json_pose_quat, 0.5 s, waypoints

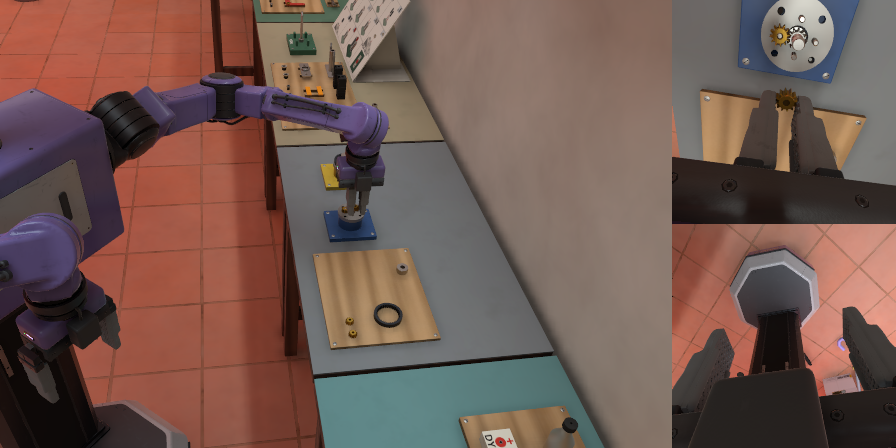R 342 -106 244, 0 0 -100, 0 -100 0, 94. L 387 570 92, 1 -1 -100, 75 66 0, 16. Camera 863 -378 956, -37 66 -65, 84 53 7
{"right": {"position": [0.342, -0.106, 0.244], "rotation": [0.000, -1.000, 0.000, 0.000], "gripper": 0.094}, "left": {"position": [0.387, 0.570, 0.092], "rotation": [0.006, 0.410, 0.912, -0.001], "gripper": 0.016}}

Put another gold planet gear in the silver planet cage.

{"right": {"position": [0.343, -0.106, 0.244]}, "left": {"position": [0.373, 0.590, 0.069], "rotation": [0.000, 0.390, 0.921, 0.002], "gripper": 0.009}}
